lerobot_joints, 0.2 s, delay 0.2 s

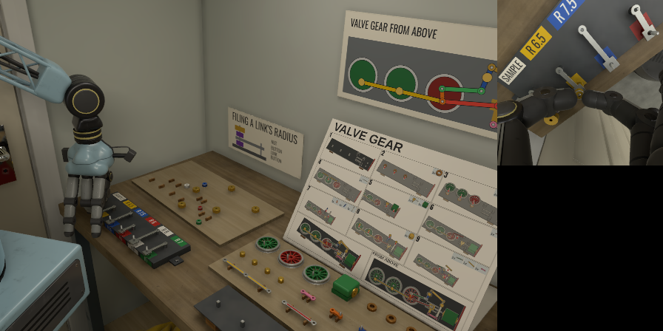R joints -64 65 -62 119 -102 -55 -58, 598 156 44, 0 0 -100, -98 -22 0, 5, tips 0 -16 158, 30 106 171, 0 12 160, -30 107 171. Torso joints 598. Base. Camera -212 -430 612, 87 23 -44, 26 -97 1
{"j1.pos": -63.6, "j2.pos": 65.1, "j3.pos": -61.9, "j4.pos": 118.8, "j5.pos": -101.6, "j6.pos": -54.7, "j7.pos": -57.6, "grip.pos": 3, "thumb_x.pos": 0.0, "thumb_y.pos": -15.9, "thumb_z.pos": 157.6, "index_x.pos": 30.3, "index_y.pos": 105.9, "index_z.pos": 171.1, "middle_x.pos": 0.0, "middle_y.pos": 12.2, "middle_z.pos": 160.1, "ring_x.pos": -30.3, "ring_y.pos": 106.7, "ring_z.pos": 170.6, "t1.pos": 598.3, "forward.pos": 0.0, "left.pos": 0.0, "turn_left.pos": 0.0}

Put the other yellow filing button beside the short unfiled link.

{"j1.pos": -63.3, "j2.pos": 65.6, "j3.pos": -61.1, "j4.pos": 118.7, "j5.pos": -100.8, "j6.pos": -54.2, "j7.pos": -58.0, "grip.pos": 0, "thumb_x.pos": 0.0, "thumb_y.pos": -14.0, "thumb_z.pos": 156.3, "index_x.pos": 30.3, "index_y.pos": 105.8, "index_z.pos": 171.2, "middle_x.pos": 0.0, "middle_y.pos": 8.8, "middle_z.pos": 157.9, "ring_x.pos": -30.3, "ring_y.pos": 106.9, "ring_z.pos": 170.0, "t1.pos": 598.3, "forward.pos": 0.0, "left.pos": 0.0, "turn_left.pos": 0.0}
